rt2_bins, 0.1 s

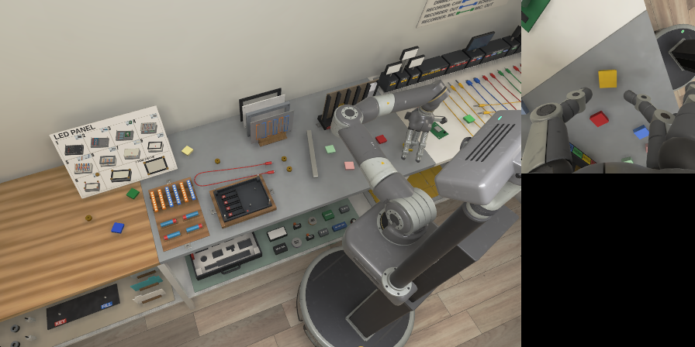R 327 -478 69, -1 1 -100, -62 78 1, 55, tips 0 -40 176, 30 125 157, 0 38 178, -30 125 157. Base. Camera -49 676 1334, 43 -33 -84, -62 -79 0

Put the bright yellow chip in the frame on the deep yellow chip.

0 128 128 122 128 128 124 162 128 128 128 128 128 128 128 128 128 128 128 128 128 128 128
